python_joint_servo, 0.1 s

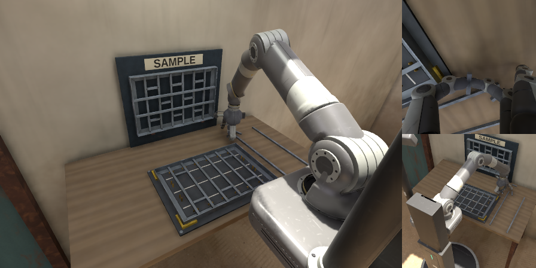R joints 8 60 -12 75 0 52 -12, 700 -181 31, 1 -1 -100, 90 -44 2, 3, tips 0 -14 157, 30 108 170, 0 12 159, -30 107 170. Torso joints 809. Base. Camera -110 457 680, 74 -41 -53, -47 -88 3
arm.servo_j([0.144, 1.048, -0.207, 1.317, 0.005, 0.914, -0.205])
arm.gripper.move(0.003)
arm.move_thumb(0.000, -0.014, 0.157)
arm.move_index(0.030, 0.108, 0.170)
arm.move_middle(0.000, 0.012, 0.159)
arm.move_ring(-0.030, 0.107, 0.170)
torso.move(0.809)
base.move(0.000, 0.000, 0.000)

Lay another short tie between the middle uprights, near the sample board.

arm.servo_j([0.058, 0.938, -0.219, 1.477, -0.016, 0.840, -0.180])
arm.gripper.move(0.000)
arm.move_thumb(0.000, -0.001, 0.149)
arm.move_index(0.030, 0.108, 0.171)
arm.move_middle(0.000, -0.011, 0.145)
arm.move_ring(-0.030, 0.100, 0.175)
